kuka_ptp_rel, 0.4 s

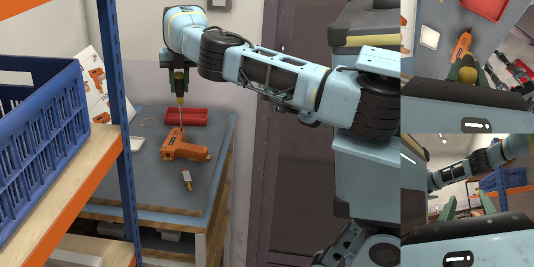R joints 6 19 -30 130 -58 42 -86, 259 10 1135, 6 87 48, 100 -9 3, 52. L joints 105 -6 -93 44 -84 91 -12, 560 -30 1079, 0 0 -100, -88 -47 0, 29. Torso joints 507. Base. Camera 16 989 1571, 37 -79 -49, -91 -42 0

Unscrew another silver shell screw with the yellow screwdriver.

L: PTP_REL {A1 -0.51, A2 -1.77, A3 1.04, A4 -3.99, A5 -0.81, A6 0.90, A7 -49.43}
L: GRIP(0.1)
